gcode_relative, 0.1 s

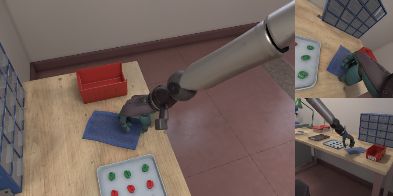R 537 408 830, 3 4 -100, 51 86 5, 28, tips 15 25 124, 21 68 126, 4 68 125, -12 69 122, -28 71 109. Camera 69 501 1498, 64 -18 -74, -28 -96 0

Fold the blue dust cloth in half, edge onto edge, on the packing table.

G91 G1 X0.8 Y-0.2 Z-1.5 A0.0 B0.0 C0.0 S27.7
